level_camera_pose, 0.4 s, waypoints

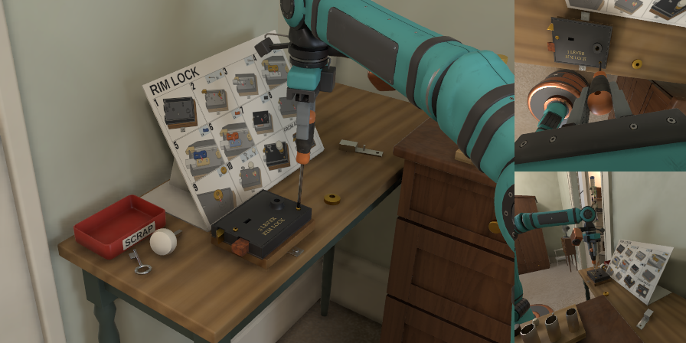R 88 502 1030, 0 100 0, 27 0 96, 31. Base. Camera 725, 0 50 87, 100 -1 0
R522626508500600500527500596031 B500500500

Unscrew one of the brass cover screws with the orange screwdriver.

R522626508500600500476500597023
